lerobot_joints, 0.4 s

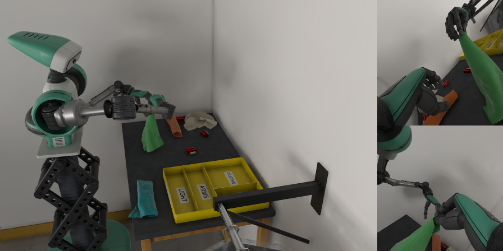R joints 105 23 -124 82 28 53 63, 434 106 271, -19 69 -70, -17 68 71, 0, tips 15 41 125, 22 54 126, 4 52 126, -13 47 122, -27 49 109. L joints -13 24 26 126 70 -62 -35, 429 287 184, 43 -26 -87, -75 43 -50, 44, tips 15 -17 124, 21 -76 125, 4 -77 125, -13 -78 122, -27 -79 109. Torso joints 345. Base. Camera 319 -1632 1069, 16 87 -47, 98 -19 -3
{"right_j1.pos": 104.6, "right_j2.pos": 22.7, "right_j3.pos": -124.1, "right_j4.pos": 82.1, "right_j5.pos": 27.8, "right_j6.pos": 53.5, "right_j7.pos": 63.4, "right_grip.pos": 0, "right_thumb_x.pos": 15.5, "right_thumb_y.pos": 41.1, "right_thumb_z.pos": 125.3, "right_index_x.pos": 21.6, "right_index_y.pos": 53.7, "right_index_z.pos": 126.2, "right_middle_x.pos": 4.1, "right_middle_y.pos": 52.4, "right_middle_z.pos": 125.8, "right_ring_x.pos": -12.7, "right_ring_y.pos": 47.0, "right_ring_z.pos": 122.0, "right_little_x.pos": -27.2, "right_little_y.pos": 49.1, "right_little_z.pos": 109.5, "left_j1.pos": -13.2, "left_j2.pos": 23.6, "left_j3.pos": 26.2, "left_j4.pos": 126.4, "left_j5.pos": 69.8, "left_j6.pos": -62.0, "left_j7.pos": -35.2, "left_grip.pos": 46, "left_thumb_x.pos": 15.1, "left_thumb_y.pos": -17.1, "left_thumb_z.pos": 124.3, "left_index_x.pos": 21.0, "left_index_y.pos": -76.4, "left_index_z.pos": 125.0, "left_middle_x.pos": 4.0, "left_middle_y.pos": -76.6, "left_middle_z.pos": 125.5, "left_ring_x.pos": -12.8, "left_ring_y.pos": -77.7, "left_ring_z.pos": 121.6, "left_little_x.pos": -27.2, "left_little_y.pos": -79.0, "left_little_z.pos": 109.0, "t1.pos": 345.3, "forward.pos": 0.0, "left.pos": 0.0, "turn_left.pos": 0.0}

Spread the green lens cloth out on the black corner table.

{"right_j1.pos": 104.5, "right_j2.pos": 26.0, "right_j3.pos": -127.4, "right_j4.pos": 84.6, "right_j5.pos": 21.0, "right_j6.pos": 52.4, "right_j7.pos": 64.0, "right_grip.pos": 0, "right_thumb_x.pos": 17.2, "right_thumb_y.pos": 62.2, "right_thumb_z.pos": 117.1, "right_index_x.pos": 20.2, "right_index_y.pos": 41.5, "right_index_z.pos": 121.5, "right_middle_x.pos": 4.5, "right_middle_y.pos": 46.0, "right_middle_z.pos": 122.6, "right_ring_x.pos": -12.7, "right_ring_y.pos": 47.8, "right_ring_z.pos": 121.9, "right_little_x.pos": -27.1, "right_little_y.pos": 49.1, "right_little_z.pos": 109.5, "left_j1.pos": -13.0, "left_j2.pos": 23.8, "left_j3.pos": 26.4, "left_j4.pos": 126.7, "left_j5.pos": 69.7, "left_j6.pos": -62.2, "left_j7.pos": -34.8, "left_grip.pos": 46, "left_thumb_x.pos": 15.2, "left_thumb_y.pos": -17.1, "left_thumb_z.pos": 124.3, "left_index_x.pos": 21.0, "left_index_y.pos": -76.4, "left_index_z.pos": 125.0, "left_middle_x.pos": 4.1, "left_middle_y.pos": -76.6, "left_middle_z.pos": 125.5, "left_ring_x.pos": -12.8, "left_ring_y.pos": -77.7, "left_ring_z.pos": 121.6, "left_little_x.pos": -27.2, "left_little_y.pos": -79.2, "left_little_z.pos": 109.0, "t1.pos": 342.8, "forward.pos": 0.1, "left.pos": -0.1, "turn_left.pos": 0.0}
